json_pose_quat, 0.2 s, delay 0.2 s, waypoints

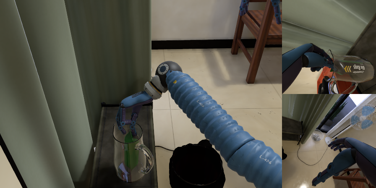R 668 109 826, 0 0 -100, 100 0 0, 116, tips 15 -27 139, 23 111 142, 6 111 142, -11 111 137. L 784 673 558, -18 38 -91, -70 -69 -16, 7, tips 17 -25 145, 15 -61 142, 6 -34 76, -9 -31 70. Camera 296 1076 1206, 57 -54 -61, -70 -71 -2
{"right": {"position": [0.668, 0.109, 0.826], "rotation": [0.000, -0.707, -0.707, 0.002], "gripper": 0.116, "thumb": [0.015, -0.027, 0.139], "index": [0.023, 0.111, 0.142], "middle": [0.006, 0.111, 0.142], "ring": [-0.011, 0.111, 0.137]}, "left": {"position": [0.784, 0.673, 0.558], "rotation": [0.149, -0.907, 0.363, 0.156], "gripper": 0.007, "thumb": [0.017, -0.025, 0.145], "index": [0.015, -0.061, 0.142], "middle": [0.006, -0.034, 0.076], "ring": [-0.009, -0.031, 0.070]}}

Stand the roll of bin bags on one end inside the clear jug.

{"right": {"position": [0.668, 0.109, 0.827], "rotation": [0.000, -0.707, -0.707, 0.001]}, "left": {"position": [0.777, 0.666, 0.598], "gripper": 0.005, "thumb": [0.016, -0.024, 0.144], "index": [0.015, -0.059, 0.142], "middle": [0.006, -0.035, 0.081]}}
